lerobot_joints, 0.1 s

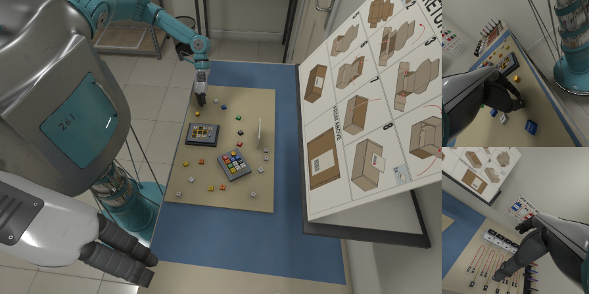R joints 126 54 -80 97 -92 97 -138, 472 -287 529, 0 0 -100, 100 0 0, 96, tips 15 -12 123, 21 106 124, 4 106 125. L joints -26 64 5 103 98 -56 -77, 283 386 25, 0 0 -100, -35 94 0, 3, tips 15 -35 125, 16 -61 126, 6 -44 74. Torso joints 404. Base. Camera 628 -307 818, -20 52 -83, 95 32 -3
{"right_j1.pos": 125.8, "right_j2.pos": 54.1, "right_j3.pos": -79.7, "right_j4.pos": 96.9, "right_j5.pos": -91.9, "right_j6.pos": 96.8, "right_j7.pos": -137.5, "right_grip.pos": 100, "right_thumb_x.pos": 15.0, "right_thumb_y.pos": -12.0, "right_thumb_z.pos": 123.1, "right_index_x.pos": 21.2, "right_index_y.pos": 105.6, "right_index_z.pos": 124.3, "right_middle_x.pos": 4.0, "right_middle_y.pos": 106.3, "right_middle_z.pos": 125.3, "left_j1.pos": -26.1, "left_j2.pos": 63.5, "left_j3.pos": 4.9, "left_j4.pos": 103.3, "left_j5.pos": 98.2, "left_j6.pos": -56.4, "left_j7.pos": -76.9, "left_grip.pos": 3, "left_thumb_x.pos": 15.2, "left_thumb_y.pos": -34.6, "left_thumb_z.pos": 125.2, "left_index_x.pos": 15.8, "left_index_y.pos": -60.6, "left_index_z.pos": 126.0, "left_middle_x.pos": 6.4, "left_middle_y.pos": -43.9, "left_middle_z.pos": 74.1, "t1.pos": 403.6, "forward.pos": 0.0, "left.pos": 0.0, "turn_left.pos": 0.0}

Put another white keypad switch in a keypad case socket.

{"right_j1.pos": 125.8, "right_j2.pos": 54.1, "right_j3.pos": -79.7, "right_j4.pos": 96.9, "right_j5.pos": -91.9, "right_j6.pos": 96.8, "right_j7.pos": -137.5, "right_grip.pos": 100, "right_thumb_x.pos": 15.0, "right_thumb_y.pos": -12.0, "right_thumb_z.pos": 123.1, "right_index_x.pos": 21.2, "right_index_y.pos": 105.6, "right_index_z.pos": 124.3, "right_middle_x.pos": 4.0, "right_middle_y.pos": 106.3, "right_middle_z.pos": 125.3, "left_j1.pos": -26.1, "left_j2.pos": 63.5, "left_j3.pos": 4.9, "left_j4.pos": 103.3, "left_j5.pos": 98.2, "left_j6.pos": -56.4, "left_j7.pos": -76.9, "left_grip.pos": 0, "left_thumb_x.pos": 16.2, "left_thumb_y.pos": -42.6, "left_thumb_z.pos": 122.2, "left_index_x.pos": 16.8, "left_index_y.pos": -52.5, "left_index_z.pos": 123.0, "left_middle_x.pos": 6.4, "left_middle_y.pos": -43.9, "left_middle_z.pos": 71.1, "t1.pos": 403.6, "forward.pos": 0.0, "left.pos": 0.0, "turn_left.pos": 0.0}
